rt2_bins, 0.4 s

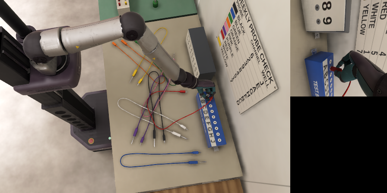R 747 -175 96, 31 -67 -67, 91 42 0, 0, tips 15 37 124, 16 59 125, 7 45 63, -10 43 56, -22 42 51. Base. Camera 422 -490 1168, 0 33 -94, 99 -14 -5

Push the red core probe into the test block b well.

0 130 128 132 128 128 128 255 125 99 144 121 157 146 128 128 128 128 128 128 128 128 128 128 128 128
